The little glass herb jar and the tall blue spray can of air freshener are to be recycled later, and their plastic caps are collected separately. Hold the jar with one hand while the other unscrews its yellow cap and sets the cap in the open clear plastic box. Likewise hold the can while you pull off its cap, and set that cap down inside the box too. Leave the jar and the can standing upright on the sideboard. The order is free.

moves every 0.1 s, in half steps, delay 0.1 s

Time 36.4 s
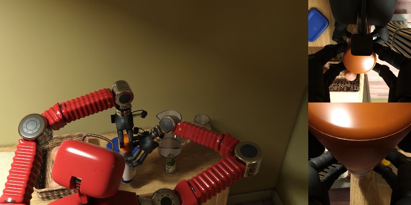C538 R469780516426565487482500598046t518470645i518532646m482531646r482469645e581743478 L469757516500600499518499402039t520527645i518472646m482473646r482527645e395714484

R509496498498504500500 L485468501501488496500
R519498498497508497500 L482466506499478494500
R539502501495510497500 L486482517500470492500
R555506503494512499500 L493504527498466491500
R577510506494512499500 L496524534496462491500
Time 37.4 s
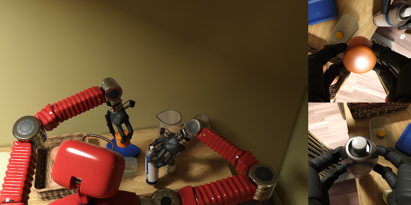C538 R499785520426567495499507600046t518470645i518532646m482531646r482469645e591751458 L464762528514599498564490424039t519527646i518472646m482473646r482527645e389719486

R601508514498510500500e507522452 L492554525494464490500i501548474m501547474r501455476
R602508519500512500500e506526458 L492556523494462490500i501548474m501547474r501455476
R602508521502514499500e507518465 L491554520492462492500i501548474m501547474r502455476
R600508522502514499500e505510470 L491552518492462492500i502548474m502547474r502455476e478528507
R595508523502514499500e503508478 L492554515492464490500i502548474m502547474r502455476e476526506
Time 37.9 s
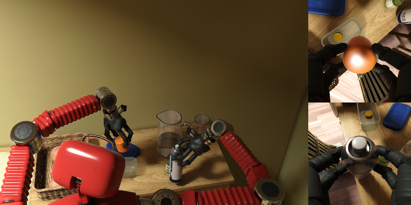C538 R525788525426568503510506599046t518470645i518532646m482531646r482469645e593756446 L462777535522597497584479450039t519527646i518472646m482473646r482527645e383728489

R592506526504516501500e502506484 L493554513492464490500i502548474m502547474r502455476
R579508523506518501500e501510478 L494554509492464490500i502548474m502547474r502455476
R565510520508520502500 L496550509492462490500i502548474m502547474r502455476
R538516511508516500500 L497546505492464492500t499467485i502548474m502547474r502455476
R516522504506512499500 L498544501490466491500i502548474m502547474r502455476
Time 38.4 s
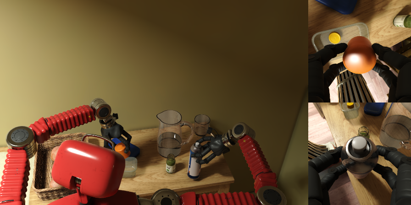C538 R546792532427566518525502597046t518470645i518532646m482531646r482469645e594758440 L461792538532595499593469482039t519527646i518472646m482473646r482527645e377735490

R502520500 L500536500492472492500i502548473m502547473r502455475
R500512498 L500522500495482495500i502548473m502547473r502455475
R500504498 L500508498499492498500i502548474m502547474r502455476
Li502548474m502547474r502455476
Ri500451474r500547477 Li502548474m502547474r502455476
